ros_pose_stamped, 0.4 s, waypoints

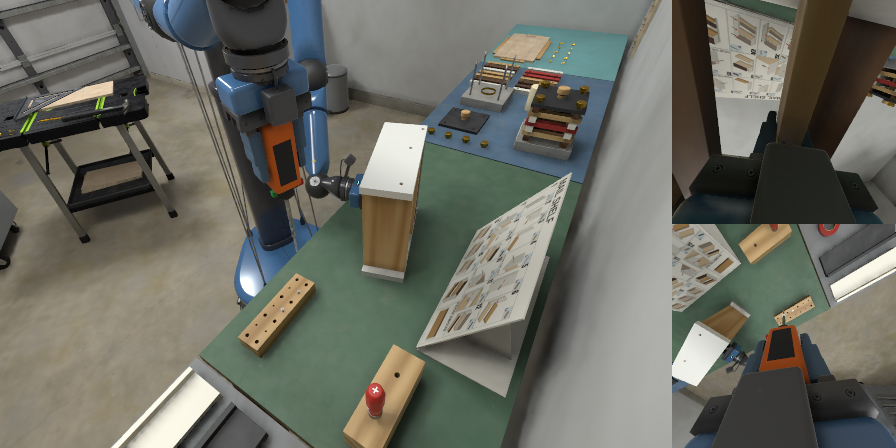R 740 -152 1287, -1 -1 -100, 10 -99 1, 46. L 572 195 948, 72 70 0, -70 72 0, 22. Base. Camera 1136 -266 1557, -64 31 -70, 49 87 -7
right_pose: {position: {x: 0.7405, y: -0.1519, z: 1.2871}, orientation: {x: 0.999, y: 0.050, z: -0.007, w: 0.004}}
right_gripper: {position: 0.0461}
left_pose: {position: {x: 0.5720, y: 0.1953, z: 0.9479}, orientation: {x: -0.266, y: 0.655, z: 0.266, w: 0.655}}
left_gripper: {position: 0.0222}
base: {forward: 0.0000, left: 0.0000, turn_left: 0.000}

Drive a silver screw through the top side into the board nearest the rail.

right_pose: {position: {x: 0.7048, y: 0.0044, z: 1.2983}, orientation: {x: 0.985, y: 0.171, z: -0.020, w: 0.010}}
right_gripper: {position: 0.0367}
left_pose: {position: {x: 0.5718, y: 0.1957, z: 0.9475}, orientation: {x: -0.266, y: 0.655, z: 0.265, w: 0.655}}
left_gripper: {position: 0.0000}
base: {forward: 0.0001, left: 0.0001, turn_left: 0.000}
